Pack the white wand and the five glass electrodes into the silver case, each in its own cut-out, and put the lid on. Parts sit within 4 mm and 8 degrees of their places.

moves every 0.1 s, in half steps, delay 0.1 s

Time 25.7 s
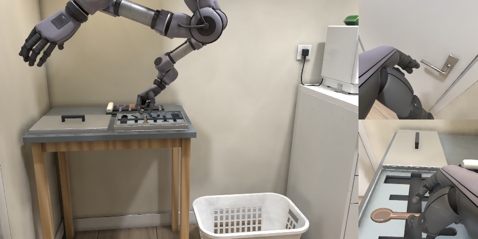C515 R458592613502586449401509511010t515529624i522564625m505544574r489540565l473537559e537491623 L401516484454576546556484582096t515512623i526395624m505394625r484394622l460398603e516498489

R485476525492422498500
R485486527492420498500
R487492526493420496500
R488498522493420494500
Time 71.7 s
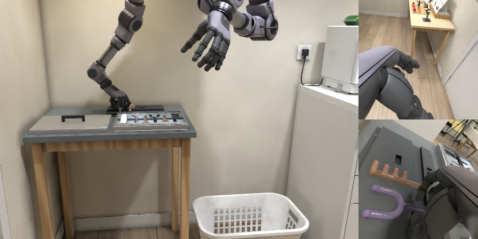C515 R421605662503600504597498476010t516529608i522564609m505543574r489540566l473538559e439492649 L505516465435576492470484594096t515512623i526395624m505394625r484394622l460398603e573498558

R500504500
R500502500i500495500
Ri500495500
Rt500501500i500495500
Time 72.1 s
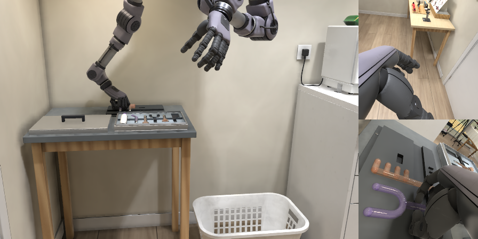C515 R420605662503600505597498477003t516533608i522559609m505543574r489540566l473538559e438493646 L505516465435576492470484594096t515512623i526395624m505394625r484394622l460398603e573498558

Rt500499500i500500501
Rt500500499i500499499
Rt500503499i500497497m500500497r500500498l500500498
Rt501505498i500494496r500500497
Ri500495497m500500497l500500497
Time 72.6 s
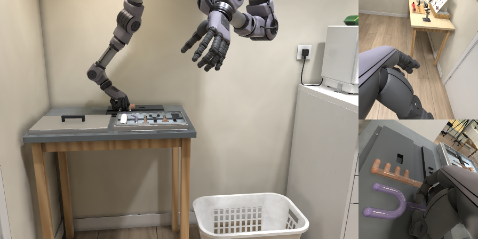C515 R421605662503600505597498477002t516533607i522557609m505543573r489540565l473538559e438493646 L505516465435576492470484594096t515512623i526395624m505394625r484394622l460398603e573498558

Rt501506498i500495498m500500497r500500497
Rm500500497r500500497l500500498
Rm500500497l500500498
Ri500494498m500500497r500500497l500500498
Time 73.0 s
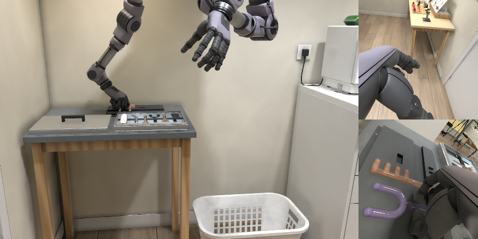C515 R421605662503600505597498477000t516534607i522556609m505543569r489540561l473538556e438493646 L505516465435576492470484594096t515512623i526395624m505394625r484394622l460398603e573498558

R500498500m500500497l500501498
R499490502
R502480499t501506498m500500497r500501498l500501498
R516468486
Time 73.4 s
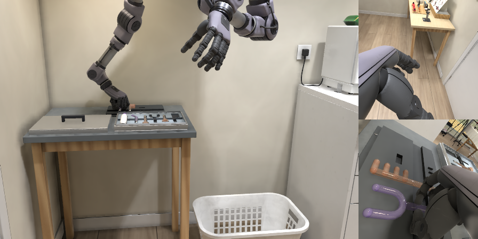C515 R421605662503600505597498477000t515534607i522555610m505543566r489540559l473539553e439492648 L505516465435576492470484594096t515512623i526395624m505394625r484394622l460398603e573498558

R533462467
R553470450m500501499r500501499l500501499
R562480436
R571490428
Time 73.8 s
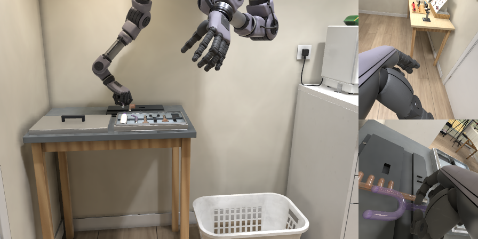C515 R427598656503600506597498477000t515534607i522555610m505544563r488542557l472539552e449487662 L505516465435575492470484594096t515512623i526395624m505394625r484394622l460398603e573498558

R568496429
R566500431
R568500429500498500500
R570500432
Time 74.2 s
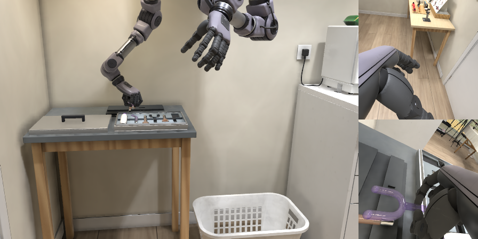C515 R442596640503600505597498477001t515534607i522555610m505544563r488542556l472540551e463489663 L505516465435576492470484594096t515512623i526395624m505394625r484394622l460398603e573498558

R570500432
R567502433
R565502433
R562502436
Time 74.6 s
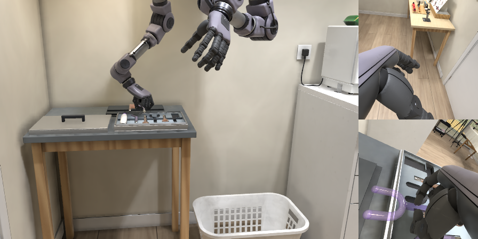C515 R457596626503600506597498478001t515534607i522555610m505544563r488542556l472540551e478492656 L505516465435576492470484594096t515512623i526395624m505394625r484394622l460398603e573498558

R557504443
R540506457
R521506477501498498500
R508504492
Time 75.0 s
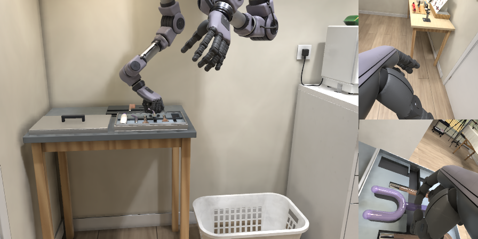C515 R469597614503600505597498478000t515534607i522555610m505544563r488542556l472540551e490495646 L505516465435576492470484594096t515512623i526395624m505394625r484394622l460398603e573498558

R503502497500500500500
hold
hold
R499512502500504500500
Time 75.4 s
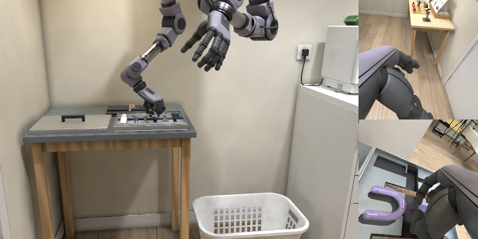C515 R470598612504600506598498478000t515534607i522555610m505544563r488542556l472540551e490495644 L505516465435576492470484594096t515512623i526395624m505394625r484394622l460398603e573498558

R499522504500508500500
R498520501500506500500
R498514499i500494496m500501500r500501499
R500514500
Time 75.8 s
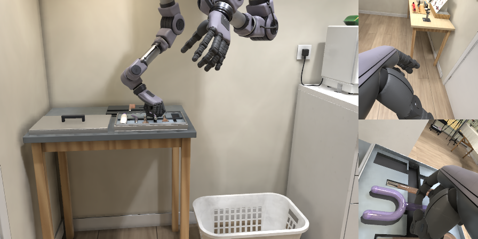C515 R470601613504600506597498474000t515534607i522555610m505544563r488542556l472540551e489496643 L505516465435576492470484594096t515512623i526395624m505394625r484394622l460398603e573498558

R500512500
R501508498
R501506498502500501500
R501506498504500501500
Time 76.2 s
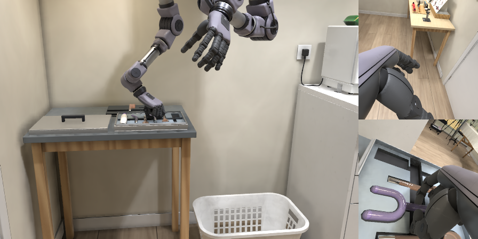C515 R470604612504600505597498474001t515534608i522555609m505545563r488543556l472540551e487497642 L505516465435576492470484594096t515512623i526395624m505394625r484394622l460398603e573498558

R501506498506500502500
R500504500506500502500
hold
hold
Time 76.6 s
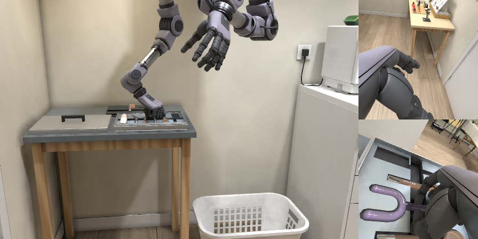C515 R470605612503600509597500474001t515534607i522555609m505545563r488543555l472540551e488498640 L505516465435576492470484594096t515512623i526395624m505394625r484394622l460398603e573498558

hold
R500500500501500498500t501503499i500497498
Rt500501500i500499500
Rt500499500i500501500
hold
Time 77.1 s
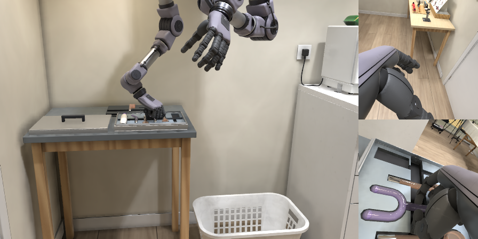C515 R470605612504599510597499474001t515534608i522556609m505545563r488543555l472540551e487498640 L505516465435576492470484594096t515512623i526395624m505394625r484394622l460398603e573498558

Rt500498500i500501500
Rt500498500
Rt500494501i501505500m500500501
Rt500493501i500507499m500499505r500498505l500499504
Rt500492501i500505500m500498507r500499505l501498505
Rt500492501m500498508r500499505l501498506
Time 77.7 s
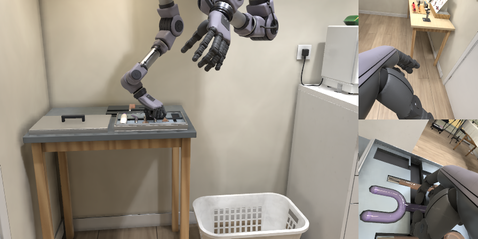C515 R470605612504599510597499474006t515532607i522561609m505545564r488543556l472540552e488498640 L506516465435576492470484594096t515512623i526395624m505394625r484394622l460398603e573498558

R495492503i500502501m500500506r500499505l500499504
R493474502t500492502m500500504r500499505l500500503
R494448500r500499504
R500420500t500501500m500500501
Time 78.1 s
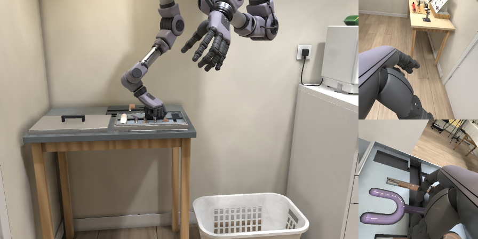C515 R470602613503599510597499474013t516525608i522563610m505544573r489541564l473538558e489497641 L505516465435576492470484594096t515512623i526395624m505394625r484394622l460398603e573498558

R486426515509496498500t500503500l500500501
R454462542523490498500t500501499i500499499
R427490557533486499500t500503499i500497499m500500499r500500499l500500499
R420498561538488498500t500503500i500501500m500500501r500500501l500499500
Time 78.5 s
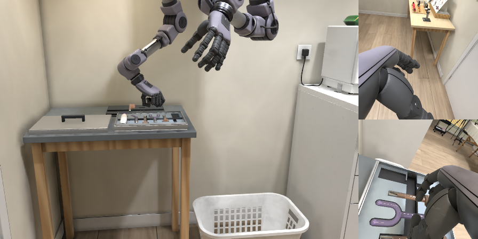C515 R465589617503598517597501478013t516526609i522564609m505543574r489540565l473538560e490494647 L506516465435576492470484594096t515512623i526395624m505394625r484394622l460398603e573498558

R422496562541490501500t500503500i500499500m500500499r500499500l500500499
R420496561545494504500i500502501m500500501r500500501l500500501
R423498562547498504500
R428502560547500504500
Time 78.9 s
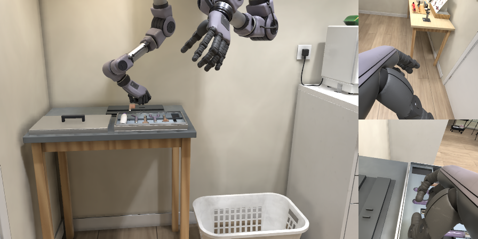C515 R448588631501589545599506486009t516529608i522563609m505543574r489540566l473538559e476498644 L505516465435576492470484594096t515512623i526395624m505394625r484394622l460398603e573498558

R445504552540502506500
R468506535530504506500
R484504523519502505500
R494502509508500502500
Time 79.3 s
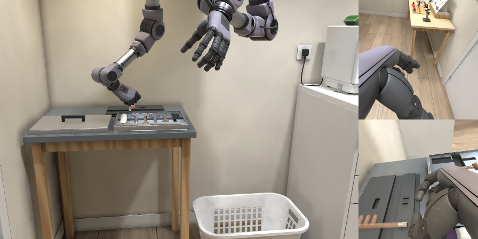C515 R436588643499573569598513487010t516529608i522564610m505543574r489540566l473538560e465501638 L505516465435576492470484594096t515512623i526395624m505394625r484394622l460398603e573498558

hold
hold
R497508518496500501500
R495514536485502500500
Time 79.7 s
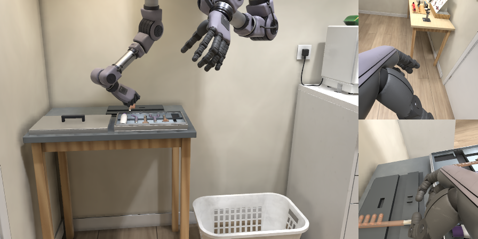C515 R435588644499570571598515487010t516529608i522564610m505543574r489540566l473538560e464501637 L505516465435576492470484594096t515512623i526395624m505394625r484394622l460398603e573498558

R494518552468502498500
R493520558451504497500
R493518556442504499500
R494518548438504498500
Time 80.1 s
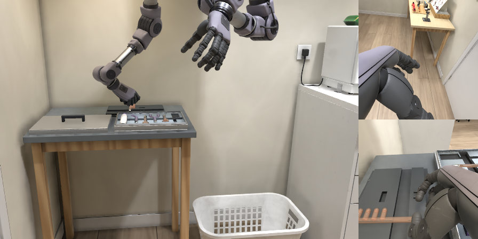C515 R434593653501584554598510482010t516529608i522564610m505543574r489540566l473538560e462496650 L505516465435576492470484594096t515512623i526395624m505394625r484394622l460398603e573498558

R496522540441504497500
R494528538445506498500
R493534533461504500500
R494538523479502501500
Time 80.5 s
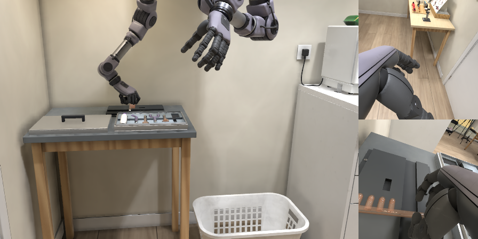C515 R433598661504599515597500477010t516529608i522564610m505543574r489540566l473538560e454487664 L505516465435575492470484594096t515512623i526395624m505394625r484394622l460398603e573498558

R500534508
R501520502t500501500i500498500
R499508502t500505500i500495500
hold
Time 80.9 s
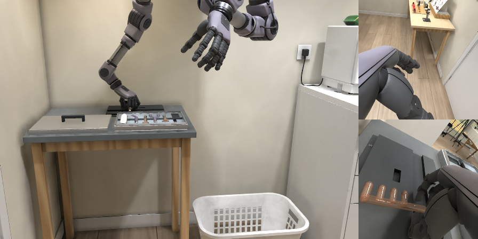C515 R433605664504600506597498476010t516529608i522564610m505543574r489540566l473538560e449490657 L505516465435576492470484594096t515512623i526395624m505394625r484394622l460398603e573498558

Ri500495500
Ri500495500
Rt500502501i500495500
Rt500498500i500499499
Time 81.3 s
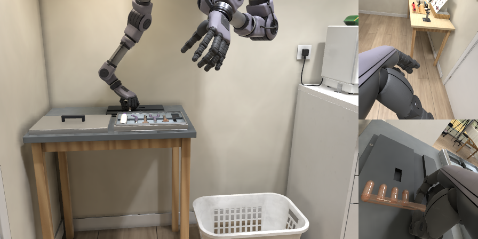C515 R433605664503600506597498476002t516533608i522558610m505543574r489540566l473538560e449491657 L505516465435576492470484594096t515512623i526395624m505394625r484394622l460398603e573498558

R500502500t500501499i500498498m500500498r500500499l500500499
Rt501504497i500495496m500500497r500500497l500500497
Rt501505498m500500497
Rt501506498i500494497m500500497r500500497
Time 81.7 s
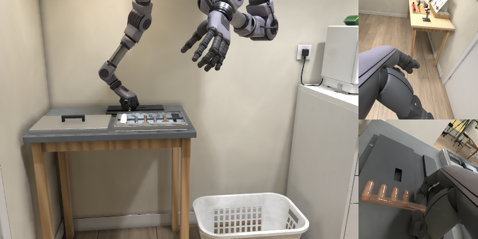C515 R433605664503600506597498476001t516533607i522556609m505543573r489540565l473538559e449491657 L505516465435576492470484594096t515512623i526395624m505394625r484394622l460398603e573498558

Rm500500497r500500497l500500498
Rm500500497l500500498
Rt501506498m500500497r500500497l500500498
Rm500500497l500500498
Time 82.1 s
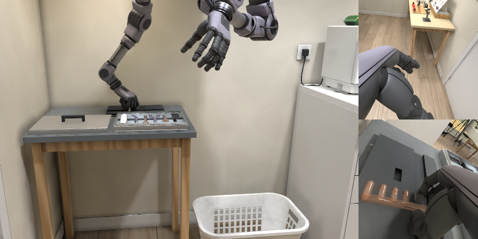C515 R433605664503600506597498476000t516534607i522555609m505544569r489540561l473538555e449491657 L505516465435576492470484594096t515512623i526395624m505394625r484394622l460398603e573498558

R500498500m500500497r500501497l500501498
R500488500
R502476499m500500497r500501498l500501498
R513458491
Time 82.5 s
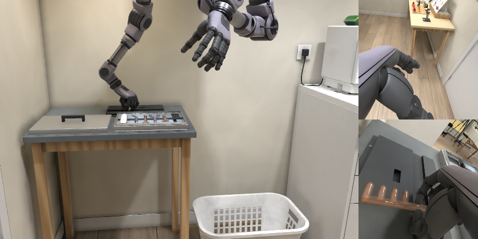C515 R433604664503600506597498476000t515534607i522556609m505544565r488541558l473539553e450490658 L505516465435576492470484594096t515512623i526395624m505394625r484394622l460398603e573498558

R531450475m500501498r500501498l500501498
R557458455
R577474438
R585490429
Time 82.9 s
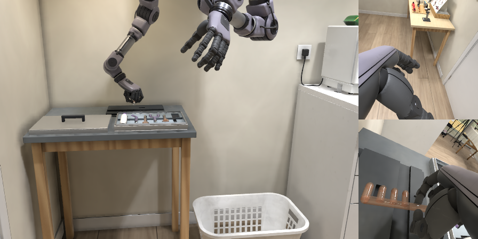C515 R441594657503600507597498477001t515534607i522556609m505544563r488542556l472540551e458482670 L505516465435575492470484594096t515512623i526395624m505394625r484394622l460398603e573498558

R587496428
R587500430
R587500430
R587500428
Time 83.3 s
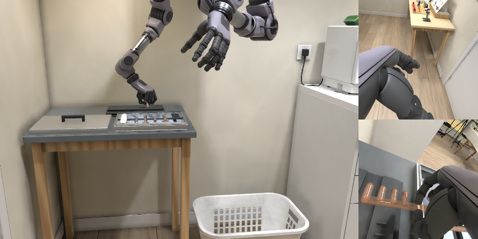C515 R460593642503600506597498476001t515534607i522556609m505545563r488542556l472540551e475484669 L505516465435576492470484594096t515512623i526395624m505394625r484394622l460398603e573498558

R585500429
R585502429
R585504429
R579508436
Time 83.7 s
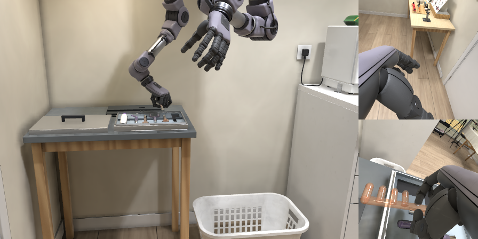C515 R479594626503600506597498476001t515534607i522556609m505545563r488542556l472540551e494487658 L505516465435576492470484594096t515512623i526395624m505394625r484394622l460398603e573498559

R569510442
R545514462
R524518481
R508512494
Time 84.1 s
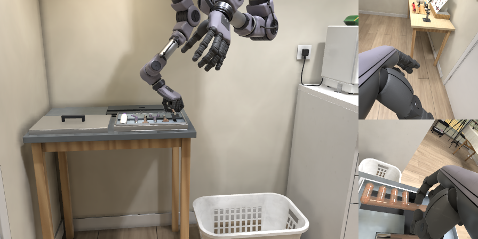C515 R492596616503600506597498476001t515534607i522556609m505545563r488542556l472540551e507488645 L505516465435576492470484594096t515512623i526395624m505394625r484394622l460398603e573498558

hold
R500500500
hold
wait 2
R500512500
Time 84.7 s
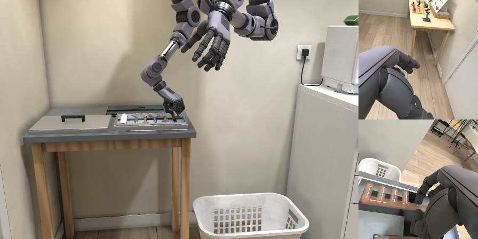C515 R492597616503600506597498476001t515534607i522556609m505545563r488542556l472540551e507488643 L505516465435576492470484594096t515512623i526395624m505394625r484394622l460398603e573498558

R498524499502502501500
R496524499
R499516502
R500512500
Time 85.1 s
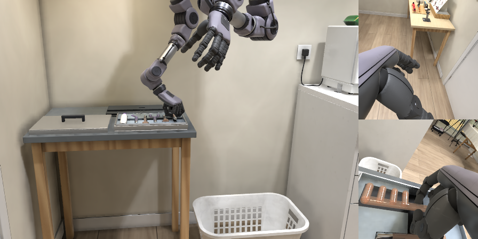C515 R492602616503600507597498475001t515534607i522556609m505545563r488542556l472540551e505490642 L505516465435576492470484594096t515512623i526395624m505394625r484394622l460398603e573498558

R500512500
R500510500
R502508501502500501500
R501506498506500502500
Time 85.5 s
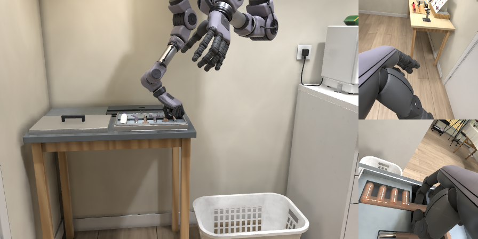C515 R492604616503600507597499475001t515534607i522556609m505545563r488542556l472540551e503491641 L505516465435576492470484594096t515512623i526395624m505394625r484394622l460398603e573498558

R499506498508500502500
hold
hold
Rt501504498i500496499l500501500
